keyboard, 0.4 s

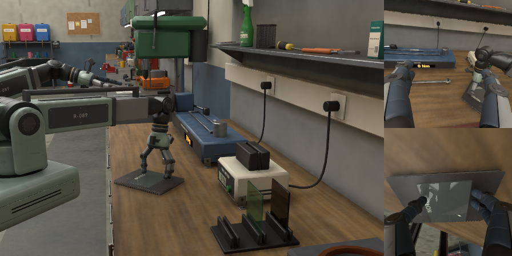R -135 488 1320, -11 98 -19, 85 0 -52, 86, tips 0 -50 145, 12 53 146, -12 53 147. L -302 205 1517, 95 29 7, 9 -6 -99, 126, tips 0 75 145, 12 -74 147, -12 -74 147. Camera 520, 0 24 97, 100 0 0

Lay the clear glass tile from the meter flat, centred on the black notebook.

R> d1 r24 s1 i1 z14 thumb 0 -11 0 index 0 8 0 middle 0 7 0
